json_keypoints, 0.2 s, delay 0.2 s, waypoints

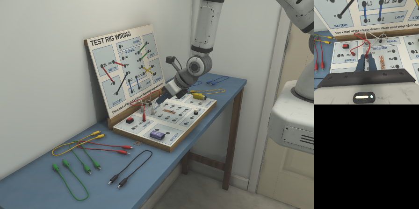R 575 101 921, 67 0 -74, 0 -100 0, 11. Base. Camera 91 908 1346, 48 -77 -43, -85 -53 0
{"arm": {"points": [494.3, 100.0, 1010.3, 574.8, 115.9, 921.4, 574.9, 85.3, 921.3]}, "base": [0.0, 0.0, 0.000]}

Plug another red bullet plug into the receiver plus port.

{"arm": {"points": [492.8, 94.6, 982.1, 573.5, 105.1, 893.4, 573.5, 85.1, 893.3]}, "base": [0.9, 0.0, 0.000]}
